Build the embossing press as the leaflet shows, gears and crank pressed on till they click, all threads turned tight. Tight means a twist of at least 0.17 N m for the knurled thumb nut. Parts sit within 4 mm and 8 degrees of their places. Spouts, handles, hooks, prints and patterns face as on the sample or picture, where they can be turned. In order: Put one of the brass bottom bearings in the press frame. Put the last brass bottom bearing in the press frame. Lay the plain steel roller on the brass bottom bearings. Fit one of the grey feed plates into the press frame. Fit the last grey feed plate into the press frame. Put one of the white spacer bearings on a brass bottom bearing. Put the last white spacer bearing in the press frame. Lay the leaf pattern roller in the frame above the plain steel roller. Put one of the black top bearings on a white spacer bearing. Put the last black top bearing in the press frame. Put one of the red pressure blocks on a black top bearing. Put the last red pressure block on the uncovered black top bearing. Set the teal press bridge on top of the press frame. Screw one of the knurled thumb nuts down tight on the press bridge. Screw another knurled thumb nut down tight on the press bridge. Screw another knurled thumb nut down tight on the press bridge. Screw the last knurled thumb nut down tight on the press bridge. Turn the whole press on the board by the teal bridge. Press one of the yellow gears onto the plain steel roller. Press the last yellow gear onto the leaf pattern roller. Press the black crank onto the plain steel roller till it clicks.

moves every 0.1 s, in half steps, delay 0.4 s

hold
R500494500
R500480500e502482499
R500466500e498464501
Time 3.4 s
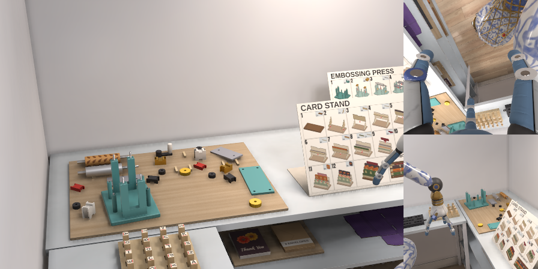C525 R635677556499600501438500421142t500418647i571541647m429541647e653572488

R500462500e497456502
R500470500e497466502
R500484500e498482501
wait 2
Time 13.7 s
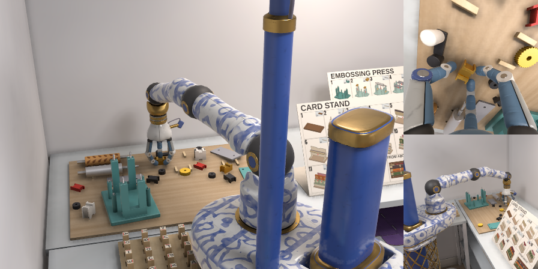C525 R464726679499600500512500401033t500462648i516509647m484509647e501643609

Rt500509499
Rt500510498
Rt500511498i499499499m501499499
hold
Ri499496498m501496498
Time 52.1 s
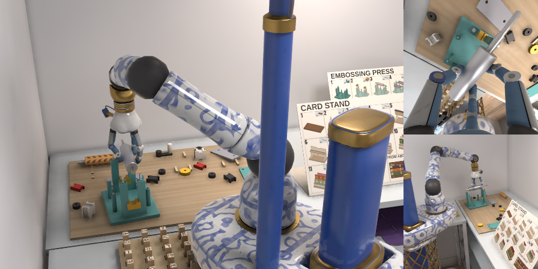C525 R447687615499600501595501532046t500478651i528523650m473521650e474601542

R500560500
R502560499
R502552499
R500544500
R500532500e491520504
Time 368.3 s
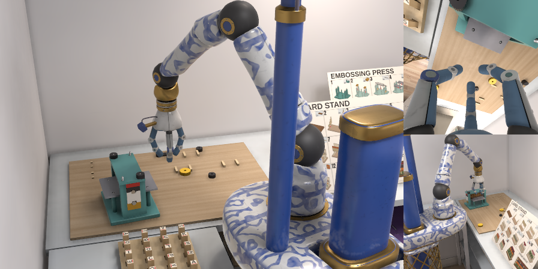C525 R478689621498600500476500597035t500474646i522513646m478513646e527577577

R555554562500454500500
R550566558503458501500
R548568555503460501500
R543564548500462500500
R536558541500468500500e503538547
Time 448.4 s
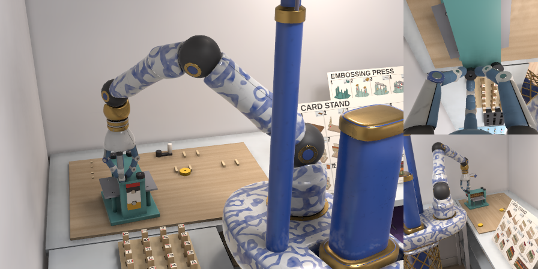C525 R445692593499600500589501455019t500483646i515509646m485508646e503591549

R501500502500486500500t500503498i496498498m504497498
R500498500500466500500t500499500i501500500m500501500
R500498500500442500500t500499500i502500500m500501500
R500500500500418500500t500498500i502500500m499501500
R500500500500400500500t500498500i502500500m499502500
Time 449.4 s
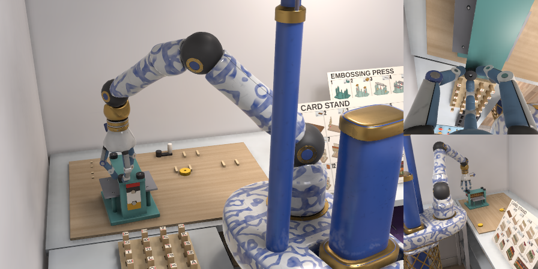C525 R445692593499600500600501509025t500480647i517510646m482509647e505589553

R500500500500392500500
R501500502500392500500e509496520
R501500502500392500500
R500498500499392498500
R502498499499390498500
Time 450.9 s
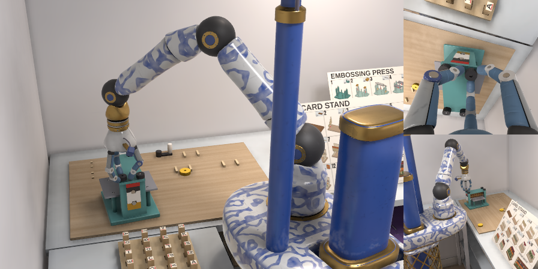C525 R445692592499600500400499494029t500478647i519511646m480511647e513586575

R500500500499392498500
R500500500500392500500
R500498500500390500500
R502500499500390500500
R500500500500392500500
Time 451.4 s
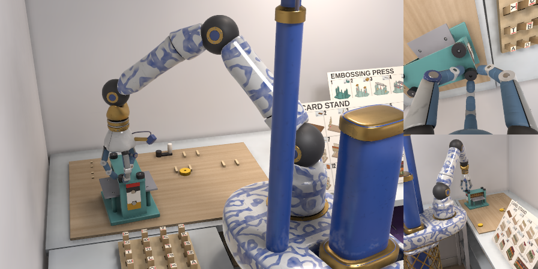C525 R445692592499600500455499411029t500478647i519511646m480511647e515587583

R500500500500392500500e506508523
R500500500500392500500
R500500500500394500500
R501500502500406500500
R500498500500422500500
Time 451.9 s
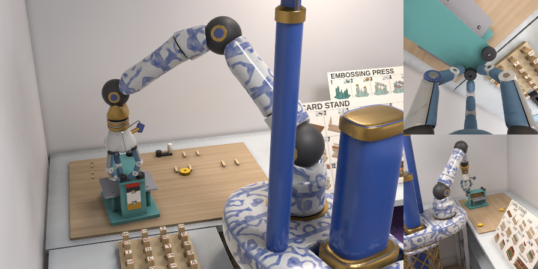C525 R445692592499600499554500416029t500478647i519511646m480511647e517590591

R501500497500454500500e504512519
R500500500
hold
hold
R502500499500504500500t500503500i498499500m503499500
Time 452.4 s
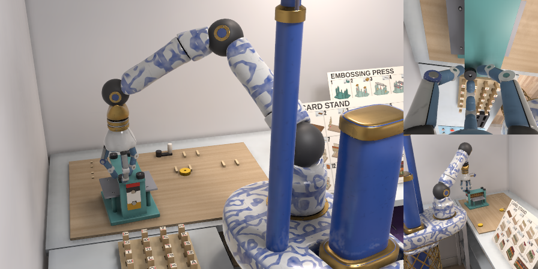C525 R445692592499600500600501492029t500478647i519511646m480511647e519593597

R502500499500506500500t500505500i496498500m505498500
R500500500500510500500t500505500m505497500
R500500500500518500500t500500499i496498500m505497500
R501500502500538500500t500503499i497499499m503498499
R501500502500560500500t500508497i491495496m509494495
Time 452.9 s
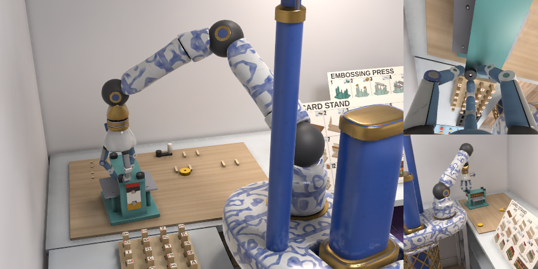C525 R445692592499600499600501497028t500478647i519511646m481511647e519594598

R500500500500586500500t500514494i486492492m514491491
R500500500500606500500t500514493i485492491m516489489
R500498500500614500500
R500498500500616500500t500513494m514488491
R501498502500616500500
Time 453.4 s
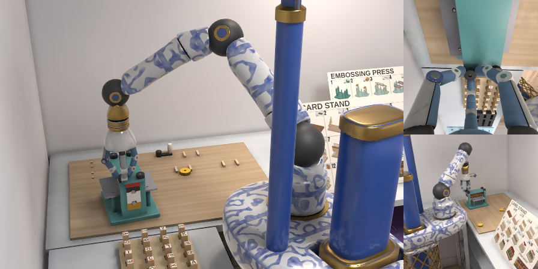C525 R445692592499600499595500468021t500481647i516509646m485510647e519593596

R503498501500616500500
R501498502502614499500
R501498502502614499500
R503498501500616500500
R503498501500616500500
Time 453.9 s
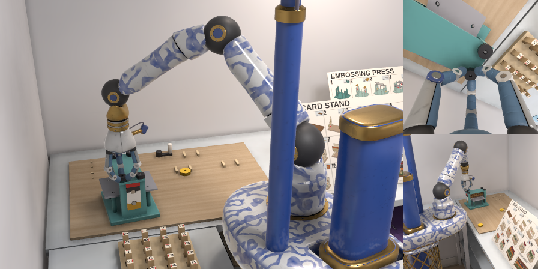C525 R445692592499600499518499402019t500482646i515508646m486510646e516589588

R503498501500616500500
R502498499500614500500m514487490
R502498499500614500500
R503498501500616500500
R503498501500616500500
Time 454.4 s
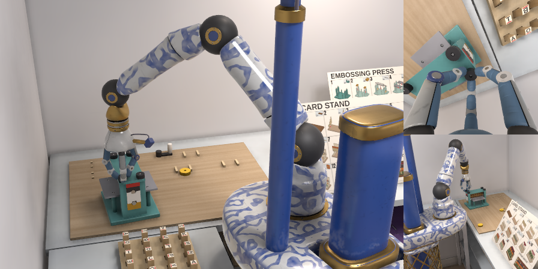C525 R445692592499600500421499439019t500483646i515509646m486510646e514587580

R502498499500614500500
R502498499500614500500
R502498499500616500500
R502498499500616500500m513486491
R502498499500614500500
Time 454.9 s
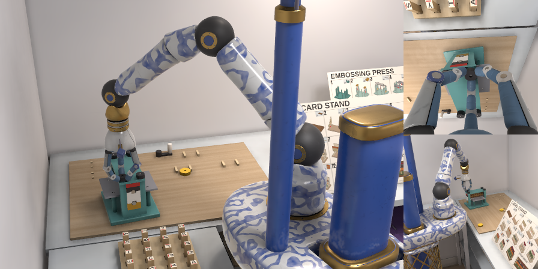C525 R445692592499600500410499543019t500483646i515509646m486510646e512586573

R502498499502616499500
R502498499502616499500
R502498499500614500500e489506464
R502498499501614502500
R502498499501616502500
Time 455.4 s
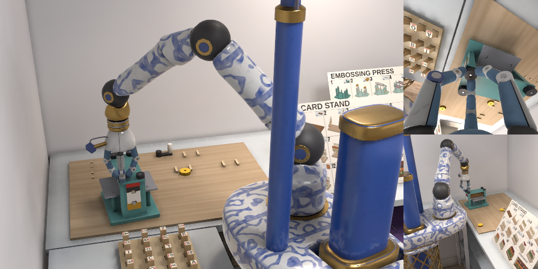C525 R445692593499600499496501600019t500482646i515509646m486509646e509586565

R500498500500616500500
R500498500500614500500
R500498500502612499500
R500498500500600500500
R500498500500582500500e488514472
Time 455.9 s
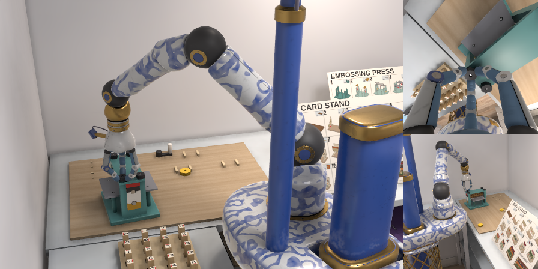C525 R445692593499600500588501548019t500482646i515509646m485509646e506588556

R500498500500548500500
hold
R500498500500502500500
hold
Rt500510496i490494495m511490494
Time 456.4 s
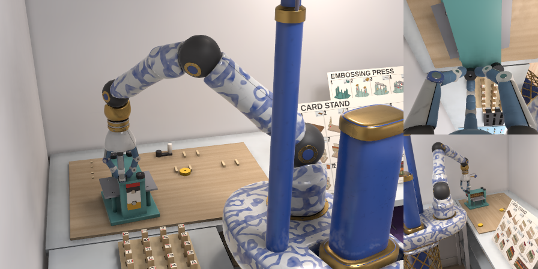C525 R445692593499600500589501455019t500482646i515509645m485509646e503591549

R500498500500496500500t500503499i496498499m504496498
R500498500500488500500t500499500i501500500m499500500
R500498500500466500500t500499500i501501500m499500500
R500500500500442500500t500498499i502501499m499501499
R500500500500418500500m499501499
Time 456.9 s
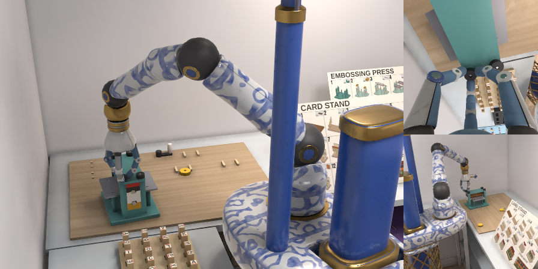C525 R445692593499600500586501449019t500482646i515509646m485509646e502592548

R500500500500400500500
R500498500500392500500t500499500
R503500501500390500500m499501500
R502500499500390500500
R500498500500392500500i501500501m499500501
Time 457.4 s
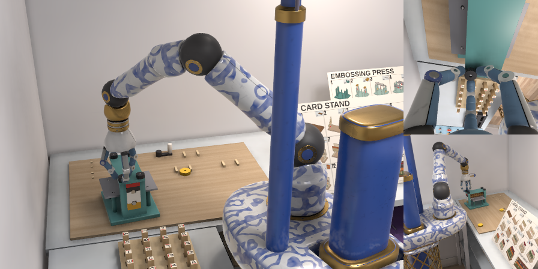C525 R445692593499600500600501499025t500479646i517511645m483510646e504590551

R500498500500392500500
R500500500500392500500i501500501
R500500500499392498500t500499501
R500500500499392498500
R501500502500392500500i501500500
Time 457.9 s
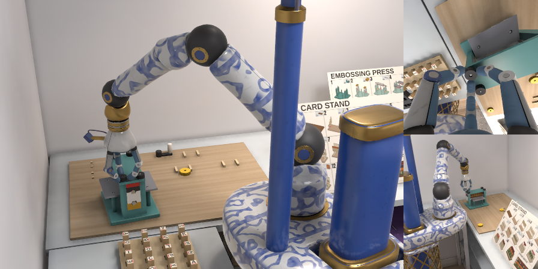C525 R445692593499600500552500586027t500479646i518511646m481511646e507587559

R503500501500392500500m499500500
R502498499500390500500
R500498500500390500500
R500500500500392500500e506502520
R500500500499392498500
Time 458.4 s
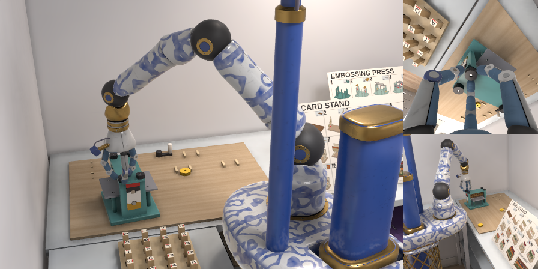C525 R445692592499600500453499588028t500478647i519511646m481511647e510586567

R500500500499392498500
R501500502500392500500
R500500500500392500500
R499498498500392500500
R500500500500390500500
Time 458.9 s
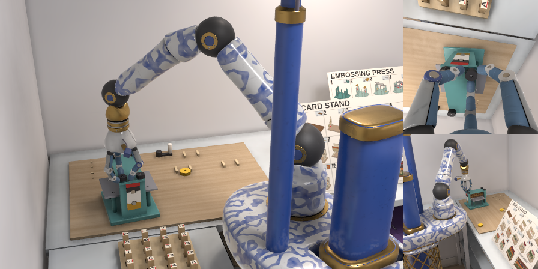C525 R445692592499600500400499504029t500478647i519511646m480511647e512586573

R503500501499390498500
R501500502499392498500
R500500500500392500500
R500500500500392500500
R500500500500392500500
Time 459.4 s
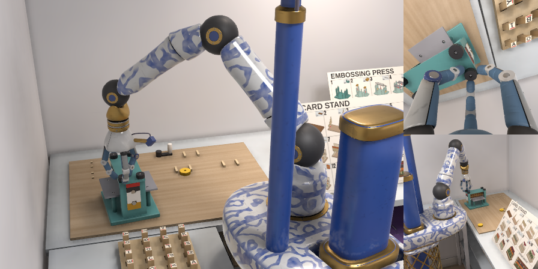C525 R445692592499600500446499416029t500478647i519511646m480511647e515587581

R500500500500392500500
R502498499500392500500
R502498499500392500500
R500500500500394500500
R500500500500404500500
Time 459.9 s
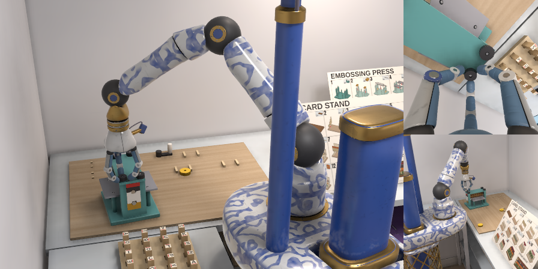C525 R445692592499600500545500410029t500478647i519511646m480511647e517590589

R498500501500422500500
R500500500500456500500
R500500500500486500500
hold
hold
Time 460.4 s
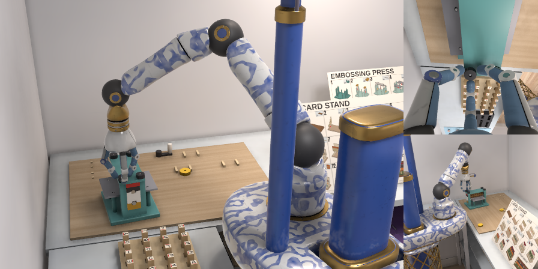C525 R445692592499600500599501485029t500478647i519511646m480511647e519593597

R500500500500502500500t500506500i496498500m505497500
R500500500500506500500
R500498500500510500500t500506499i496498500m505497499
R503498501500518500500t500500499i496498500
R503500501500538500500t500505498i496498498m505497497
R500500500500562500500t500510496i490495495m511494495
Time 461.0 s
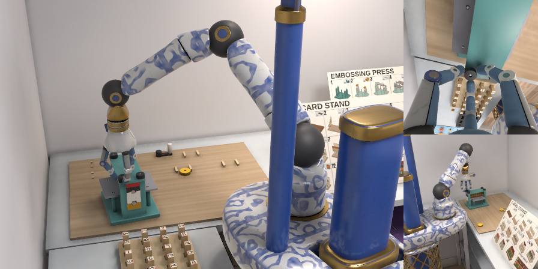C525 R445692592499600500600501498027t500479647i519511646m481511647e519594598

R500500500500588500500t500516493i485493491m516491491
R500498500500606500500i484492491m517490491
R503498501500612500500
R503498501500614500500m516489491
R503498501500616500500
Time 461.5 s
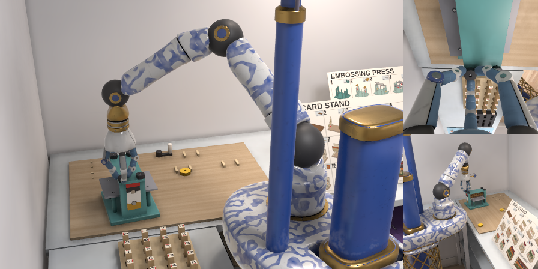C525 R445692592499600500595500468020t500482647i516508646m485509647e518593596

R502498499500616500500
R502498499500616500500
R502498499500616500500
R502498499500616500500
R502498499500614500500
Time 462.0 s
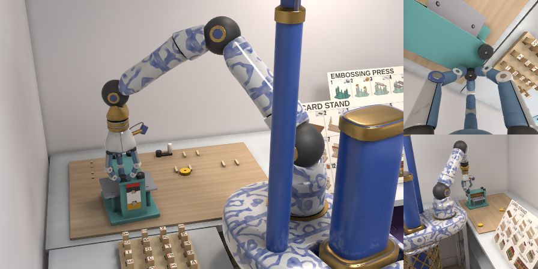C525 R445692592499600499519499402019t500483647i515509646m485509647e516589588

R502498499500614500500
R502498499500616500500
R502498499500616500500
R502498499500616500500
R502498499500616500500
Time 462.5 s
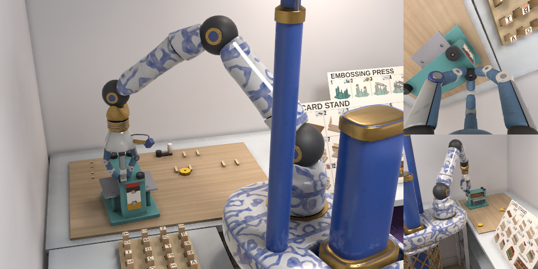C525 R445692592499600499421499439019t500483647i515509646m485509647e514587580

R500498500500614500500i485490491m516488490
R500498500500614500500
R502498499500616500500
R502498499500616500500
R503498501500616500500
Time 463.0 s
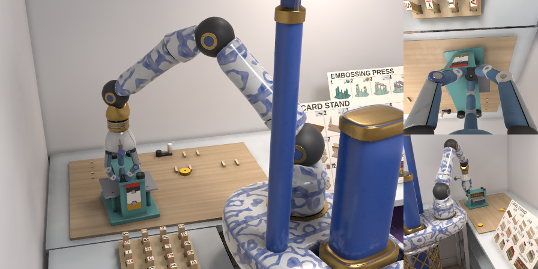C525 R445692592499600500410499543019t500483646i515509646m485509647e512586572

R502498499500614500500
R502498499500614500500
R502498499502616499500
R500498500502616499500m515487491
R501498502501614502500
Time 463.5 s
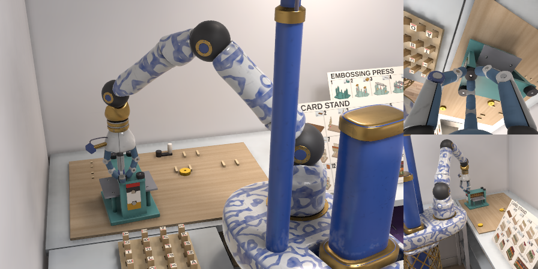C525 R445692592499600500497500600019t500483647i516508646m485509646e509587565

R503498501501614502500
R502500499500616500500e485512464
R500500500500614500500
R500498500502600499500
R501498502502582499500e488514472
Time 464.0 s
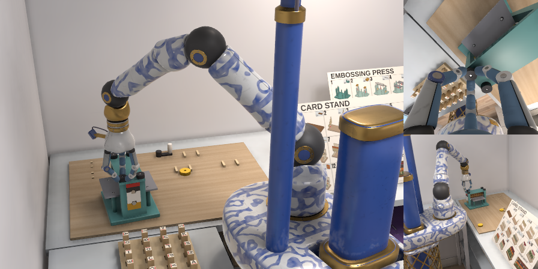C525 R445692593499600500587501549019t500483647i515508646m485508647e506588557

R501498502500548500500
hold
hold
R502498499500496500500t500511495i489494494m512491493
R500498500500488500500t500504498i496498498m504497498
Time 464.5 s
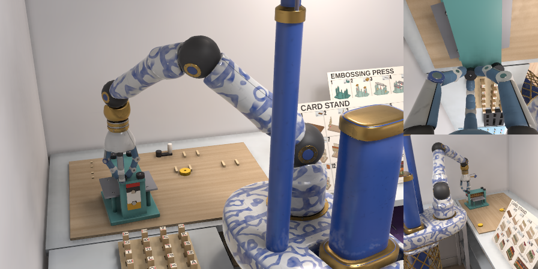C525 R445693593499600500589501455019t500482647i515508646m485508647e503592549

R500498500500466500500t500499500i501500500m500501500
R502498499500440500500t500499500i501500500m499501500
R502500499500416500500t500498500i502500500m499501500
R500500500500398500500t500498500i502501500m498501500
R500500500500390500500t500497500i503501500m498502500
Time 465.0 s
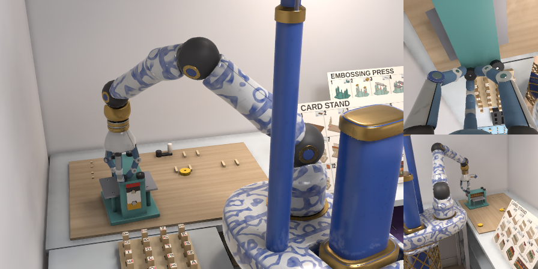C525 R445693593499600500588501452019t500482647i515509646m484508647e502592548

R500500500500390500500
R501498502500390500500i501500500m498502500
R501498502500388500500t500500499
R500500500500388500500i500501500
R500500500500390500500m500500499e508496522
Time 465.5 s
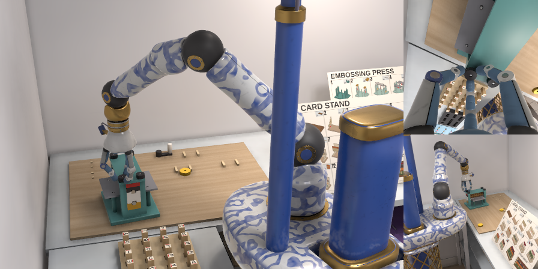C525 R445693592499600500595501531026t500478647i518510646m482509647e505589555

R502498499500390500500
R502500499499390498500
R500500500499390498500
R500500500500390500500
R501498502500388500500
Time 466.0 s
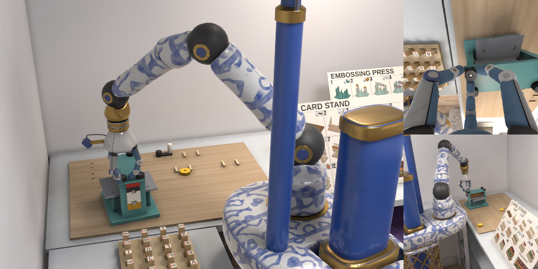C525 R445693593499600500519500598029t500477646i519511646m480511647e508587562

R501498502500388500500
R500500500499388498500
R500500500499390498500
R500500500500390500500
R500500500500390500500
